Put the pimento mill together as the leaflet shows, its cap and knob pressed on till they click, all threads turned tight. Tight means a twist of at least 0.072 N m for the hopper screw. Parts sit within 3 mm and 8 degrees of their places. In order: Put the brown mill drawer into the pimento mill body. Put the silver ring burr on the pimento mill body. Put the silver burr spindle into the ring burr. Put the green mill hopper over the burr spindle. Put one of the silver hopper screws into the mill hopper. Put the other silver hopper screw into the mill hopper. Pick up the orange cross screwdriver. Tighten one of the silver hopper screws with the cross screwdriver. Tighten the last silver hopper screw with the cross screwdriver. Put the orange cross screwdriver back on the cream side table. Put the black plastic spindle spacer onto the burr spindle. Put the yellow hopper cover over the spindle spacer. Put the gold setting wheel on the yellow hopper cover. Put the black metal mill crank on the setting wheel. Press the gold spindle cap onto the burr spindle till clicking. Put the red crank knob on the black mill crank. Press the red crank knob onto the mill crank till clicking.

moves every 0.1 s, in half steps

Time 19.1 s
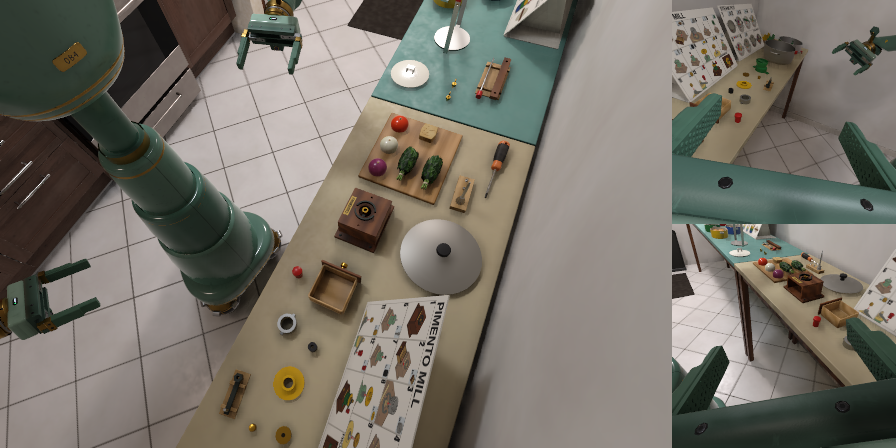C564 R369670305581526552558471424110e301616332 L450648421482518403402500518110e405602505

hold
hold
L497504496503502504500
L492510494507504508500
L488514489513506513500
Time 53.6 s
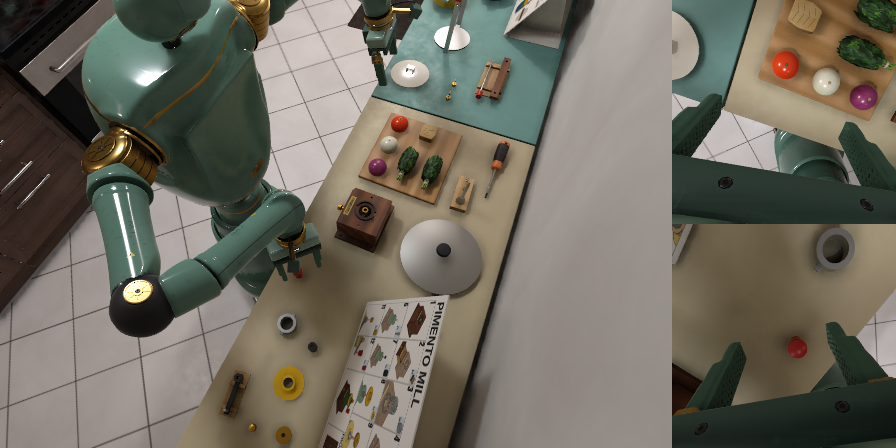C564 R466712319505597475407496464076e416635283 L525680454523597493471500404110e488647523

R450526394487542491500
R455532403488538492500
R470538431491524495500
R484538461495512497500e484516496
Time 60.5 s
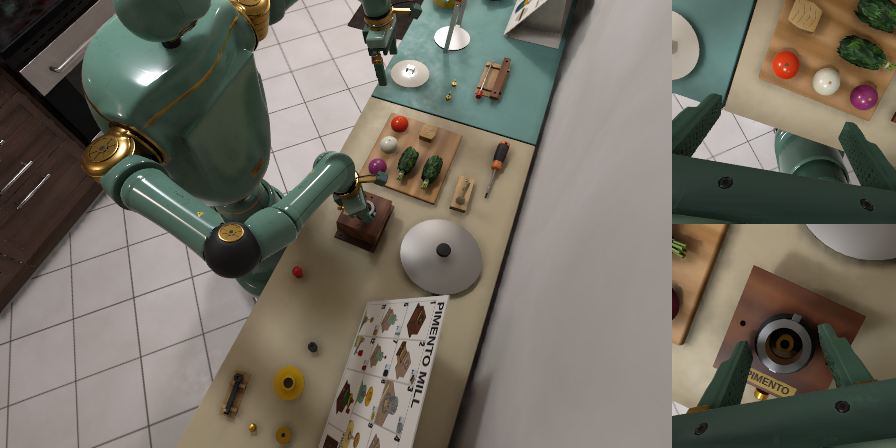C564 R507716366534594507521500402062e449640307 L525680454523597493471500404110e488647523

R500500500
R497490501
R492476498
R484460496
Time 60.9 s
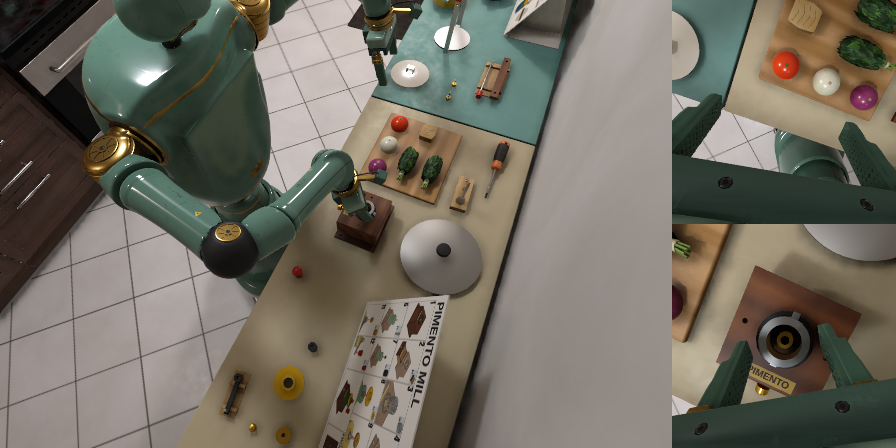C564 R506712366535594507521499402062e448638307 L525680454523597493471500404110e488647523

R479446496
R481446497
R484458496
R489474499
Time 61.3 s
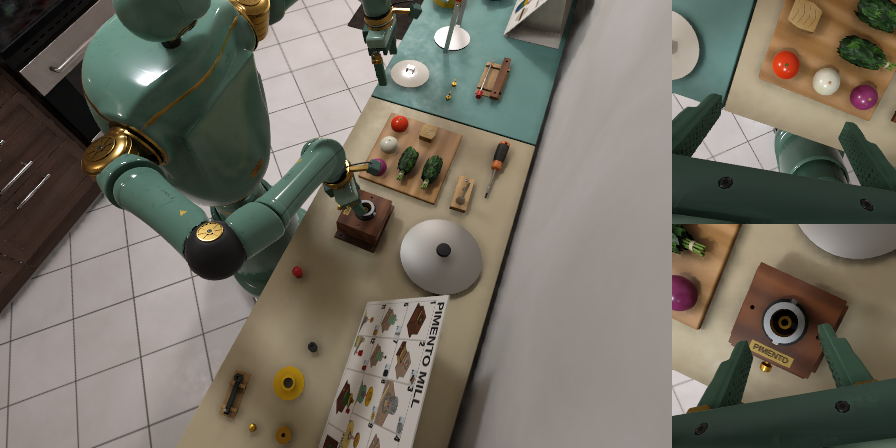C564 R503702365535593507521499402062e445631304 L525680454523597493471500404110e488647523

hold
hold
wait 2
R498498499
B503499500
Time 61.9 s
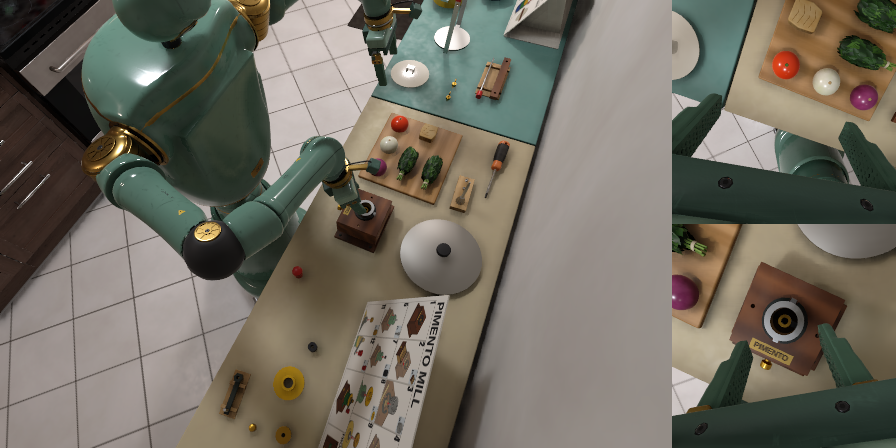C564 R502702365534594507521499402062e444631304 L525680454523597493471500404110e488647523

B507497500
B512494500
B517492500
B520490500
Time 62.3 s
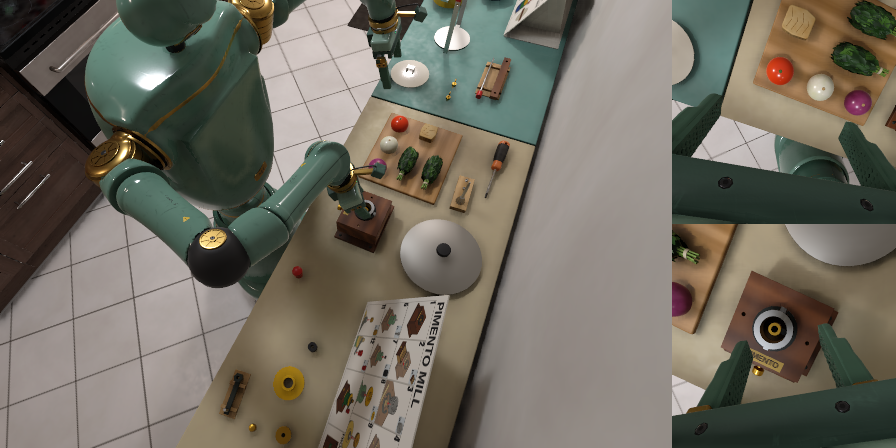C564 R506701361535594507521499402062e448630300 L528680450523597493471500404110e492647519

B523489500
B524489500
R500500500 B525489500
B524489500
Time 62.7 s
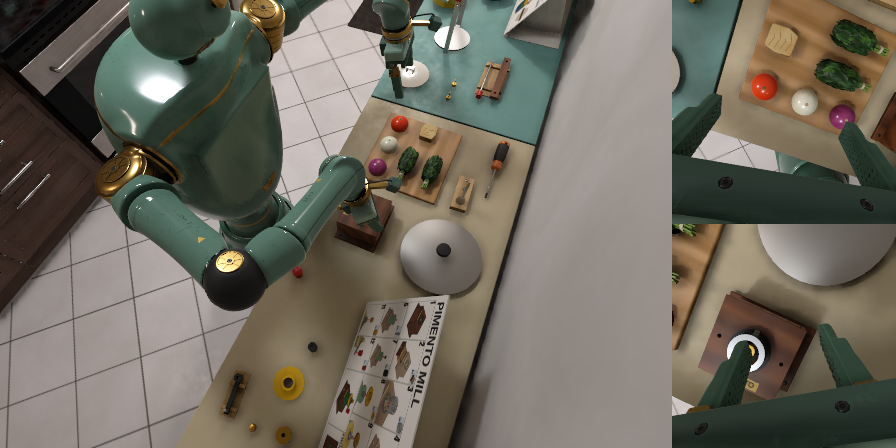C564 R513702353534594507521499402062e455631291 L536680441523597493471500404110e499647510

B522489500
B520491500
B516493500
B511495499
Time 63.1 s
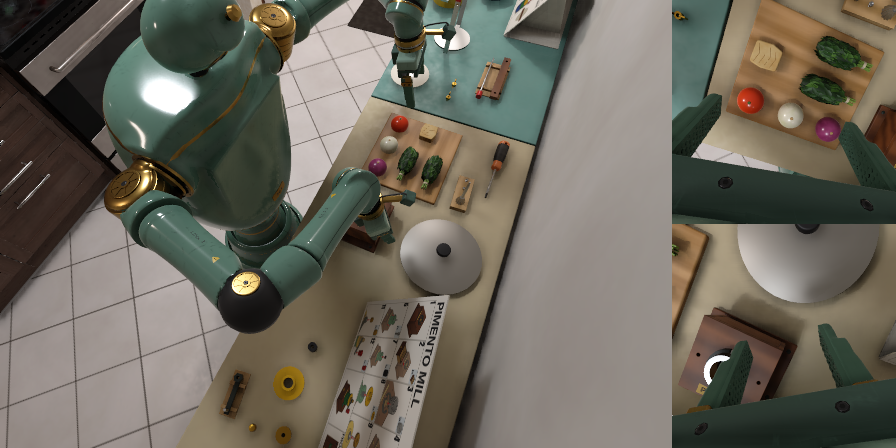C564 R519702345534594507521499402062e461631284 L542680433523597493471500404110e505647503

hold
hold
hold
hold
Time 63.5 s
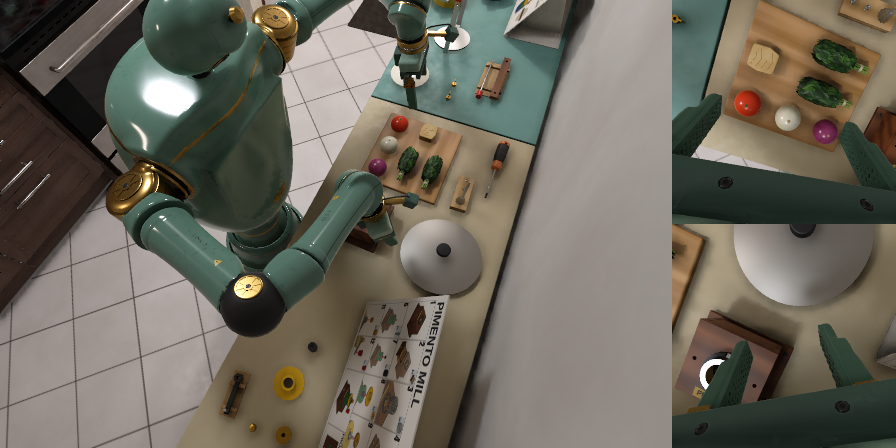C564 R520701344535594507521499402062e462631283 L543679433523597493471500404110e506647502

hold
R484492478501506503500 L512508477498504499460
R465484458501514503500 L525516455499510497460
R451478433503522504500 L541526429499516497460
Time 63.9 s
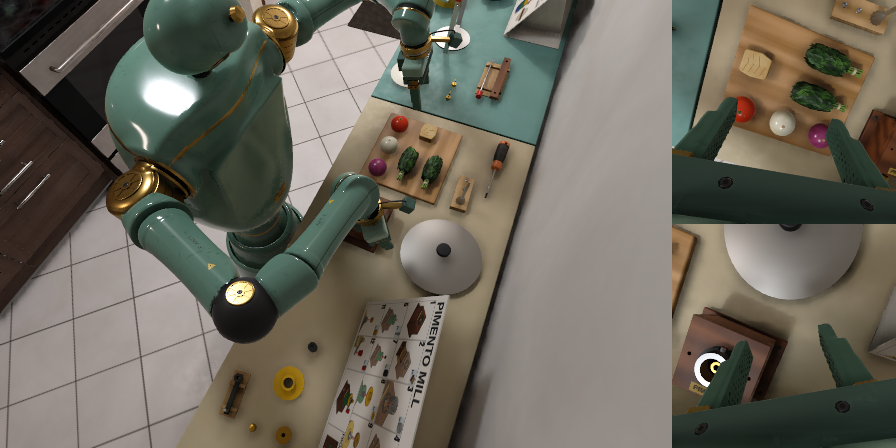C564 R517700340534594505516500401062e458629279 L545681428523597492467500406070e510649498

R440474416502526505500 L551534412497520496470
R431472407501528507500 L556538403496524494500
R429470406501530507500 L557538401495524493500
R429470406501530507500 L557538401495522493500
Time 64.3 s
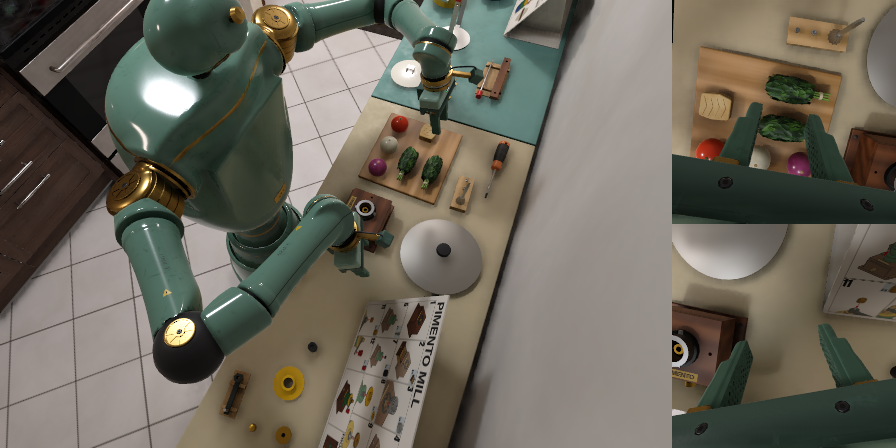C564 R503694321531595500495502400062e440626266 L557689408524596486452499412040e522655482

R428470403501530507500e396486458 L557540401495522493500
R428470403501532507500 L556538403496522491500
R427468405499532506500 L552536410497522492500
R429470406499530506500 L540534435496516494500
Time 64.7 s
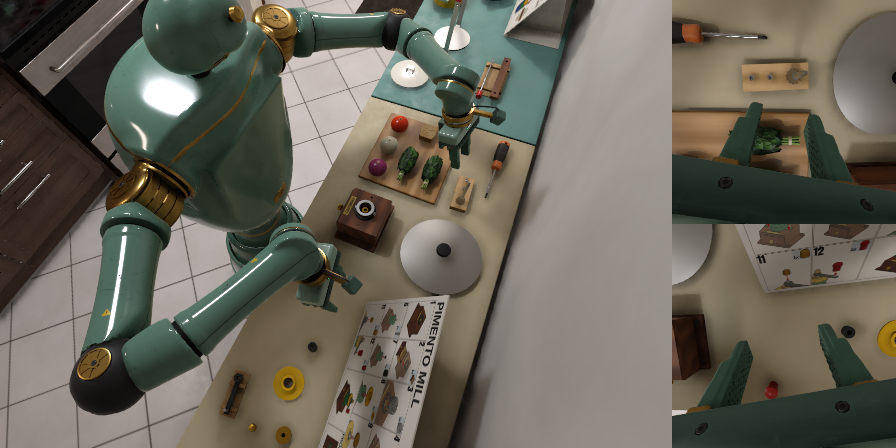C564 R487688300527596495473502404062e417625258 L569698387525595480438500421040e528660463

R429470406499530506500 L526532462
R430470408497530505500 L513518484497502496500
R433472415498530504500
R448478431498524504500 L499500502
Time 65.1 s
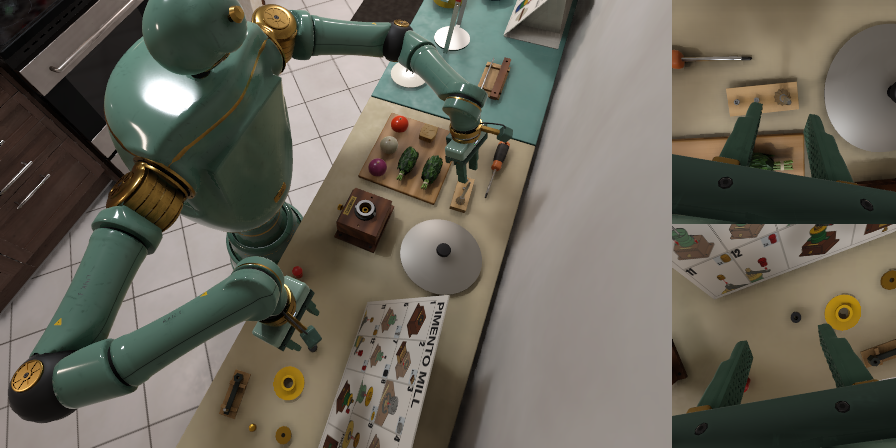C564 R473681281523597489452502412062e394631257 L573702381526594478436500423040e529663459

R462484451498516504500
R481490475
R494496490
hold
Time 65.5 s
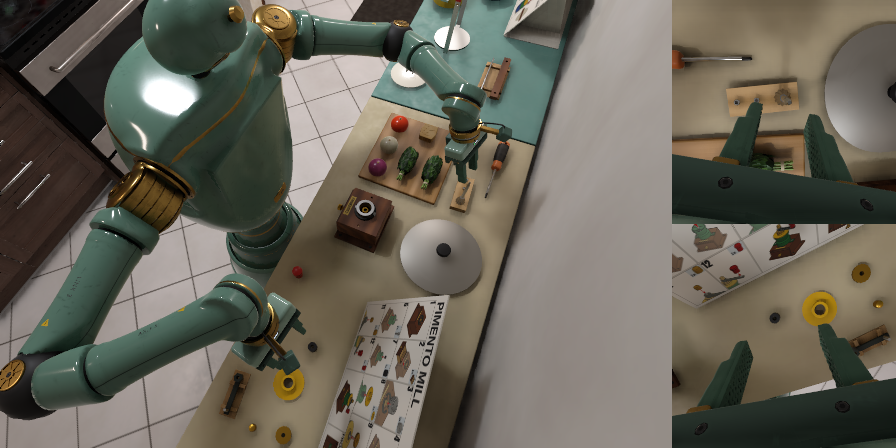C564 R468679274521597487446500416062e388634257 L573702381526594478436500423040e529663459

hold
L498514495
R500498500500502500500 L500532491502500501500
L503542490
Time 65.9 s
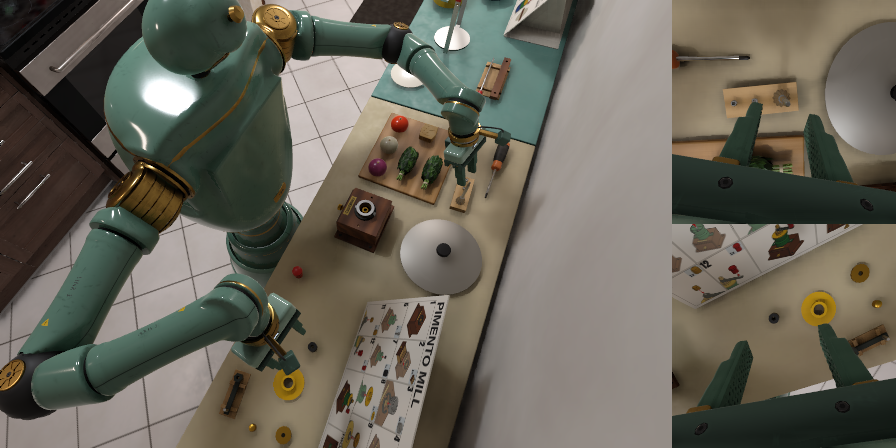C564 R468679274520597487446500416062e389633257 L573706381526594478436500423040e528665458

L507542490
R499500502 L511544492
L512540490
L508532493
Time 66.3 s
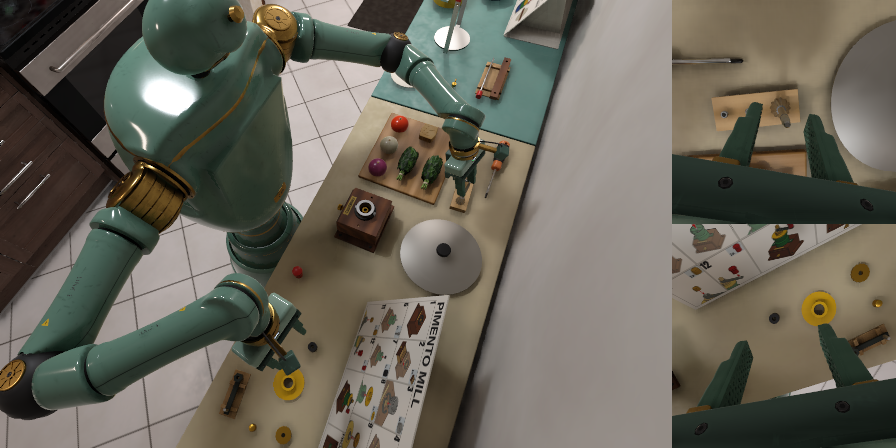C564 R468679274520597487445500416062e389633257 L575715378526594478436500423040e527669454

L504520496
L503510499
L500502500
hold
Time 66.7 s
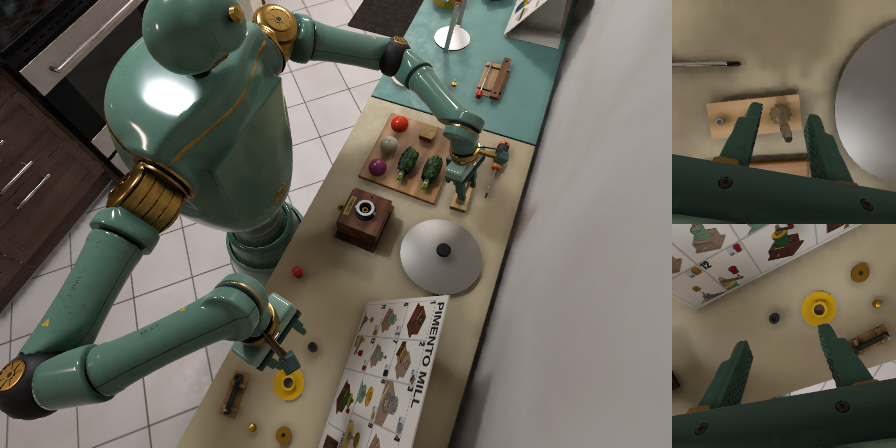C564 R468679274520597487445500416062e389633257 L576718378526594478436500423040e527670453

hold
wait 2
L500500500500500500460
hold
hold
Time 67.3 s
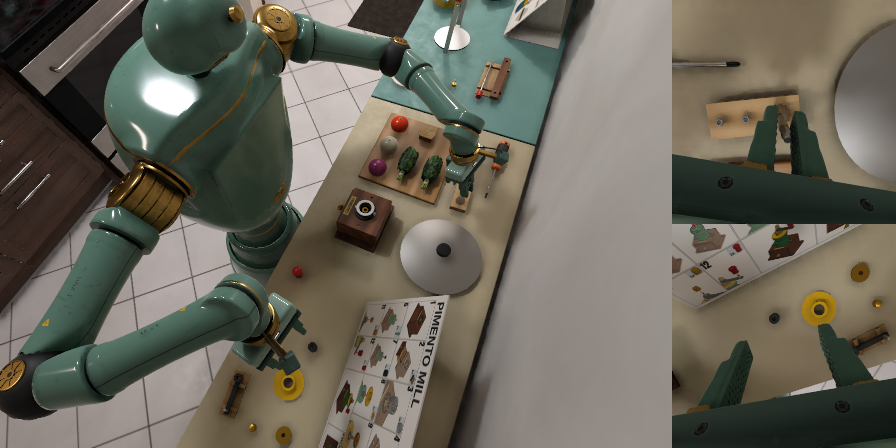C564 R468679274520597487445500416062e389633257 L576718378526594478436500423007e527670453

hold
L499490502
L499472502
L489458499
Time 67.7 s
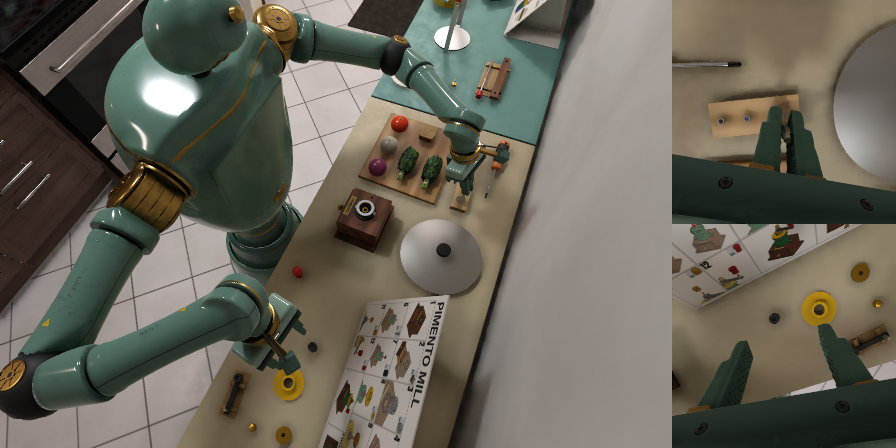C564 R468679274520597487445500416062e389633257 L576716378526594478436500423007e528669454

L471450494
L445448490500502500500
L416446484
L396450479500502500500e509468509
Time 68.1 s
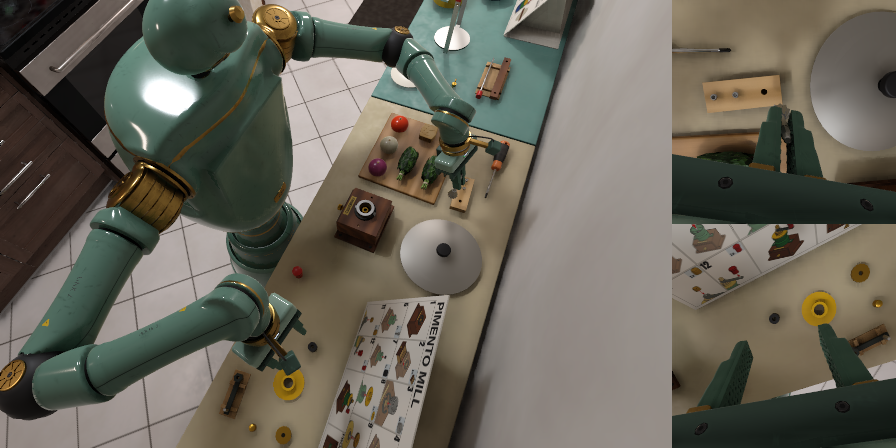C564 R468679274520597487445500416062e389633257 L565705376526594478435500424007e529665456

L388452477500502500500e511462501
L385458480501504503500
L383460479e509470478
L381462478e512464468
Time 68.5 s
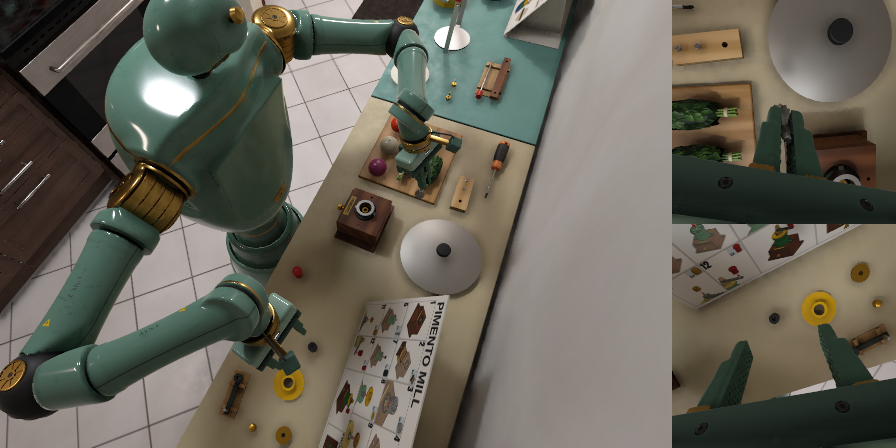C564 R468679274520597487445500416062e389634257 L540696371526594477434500425007e531658455

L381466478502504501500
L381472478e509466446
L384480477499502502500e506466436
L406498482499502502500e502480443
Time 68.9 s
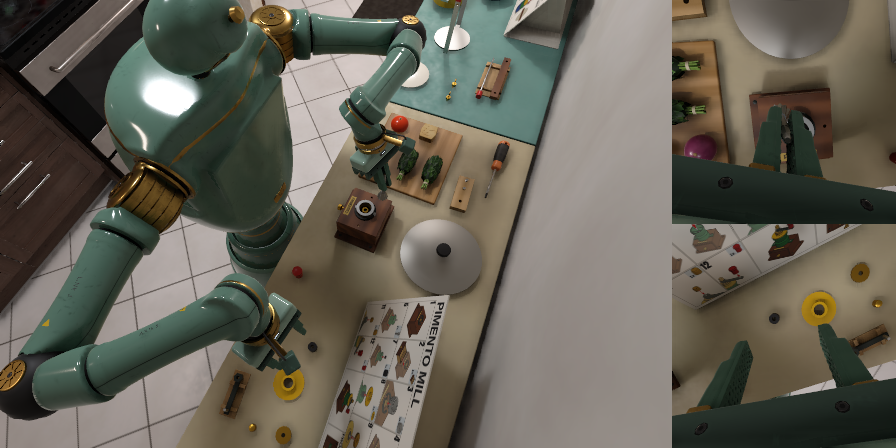C564 R468679274520597487445500416062e389633257 L515690366526594477433500426007e532650443

L442524491e498496463
L475528496e498500486
L491514500
hold
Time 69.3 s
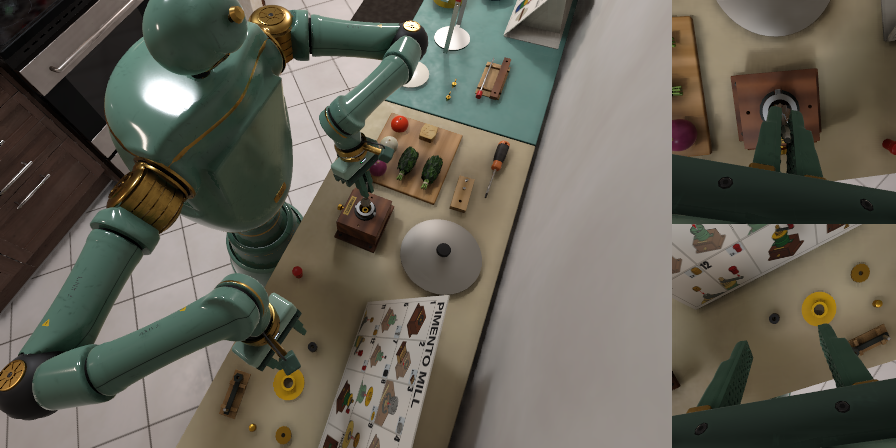C564 R468679274520597487445500416062e389633257 L508694365525594477432500427007e532649439

hold
hold
L500510500
L501520498500502500500
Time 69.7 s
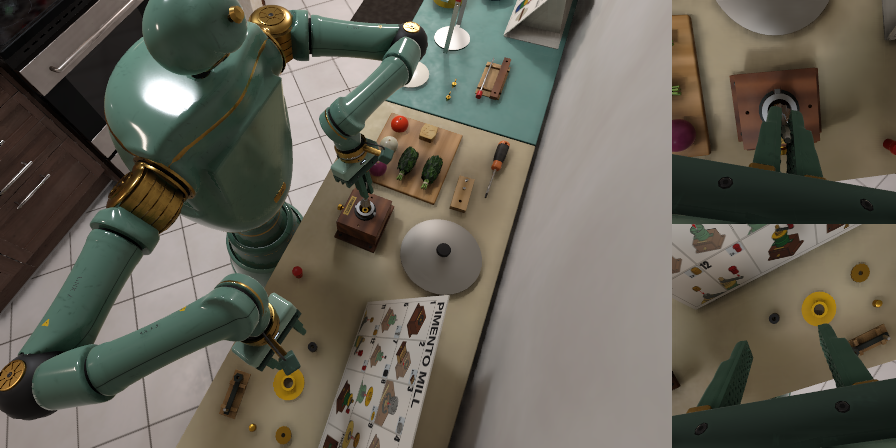C564 R468679274520597487445500416062e389633257 L507696365525594477432500427007e532650439

L499522497
L498520499e500502500
L500516500e499496497
L500510500e500494500
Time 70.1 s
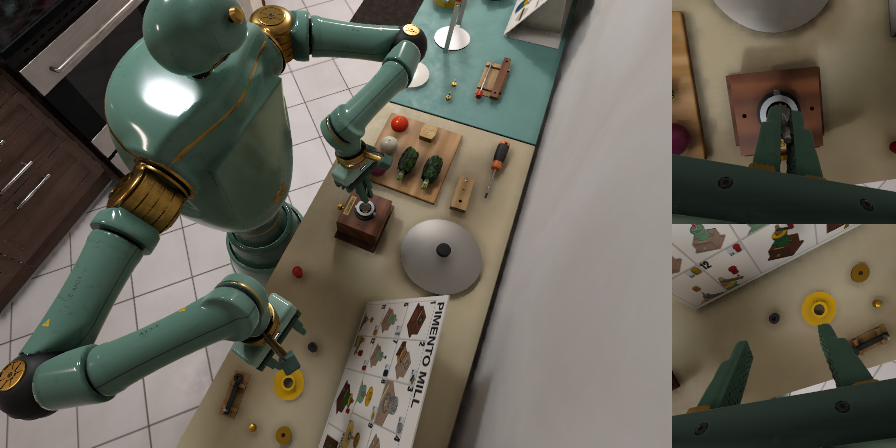C564 R468679274520597487445500416062e389634257 L508700364525594477431500427007e532651439

L499510502e500498500
L499510502
L500506500
hold
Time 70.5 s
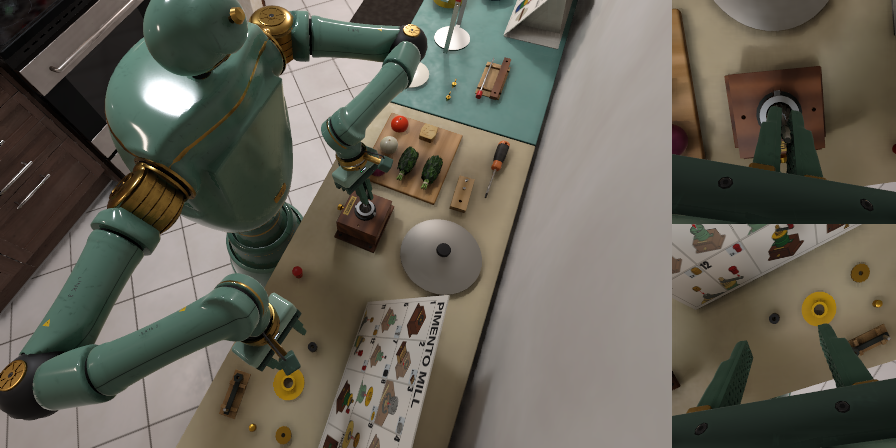C564 R468679274520597487445500416062e389634257 L508702365524594477431500427007e532651439

hold
L497506501
L497514501
L499510502
hold
